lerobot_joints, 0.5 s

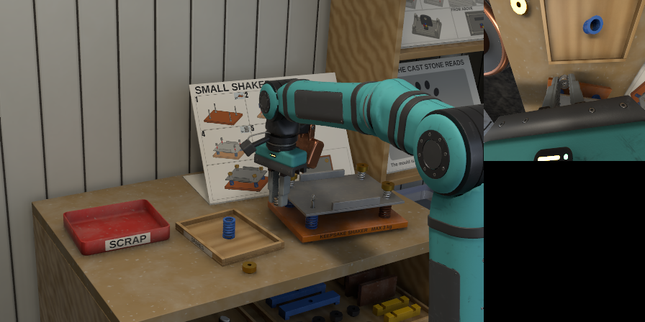R joints 20 4 100 0 76 70, 658 -210 103, 0 0 -100, 100 -1 0, 17. Camera -315 905 762, 65 -67 -36, -71 -71 3
{"j1.pos": 20.1, "j2.pos": 3.5, "j3.pos": 99.5, "j4.pos": 0.2, "j5.pos": 76.5, "j6.pos": 70.3, "grip.pos": 16}

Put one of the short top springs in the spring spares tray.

{"j1.pos": 15.4, "j2.pos": 5.6, "j3.pos": 105.1, "j4.pos": 0.5, "j5.pos": 69.0, "j6.pos": 108.8, "grip.pos": 0}
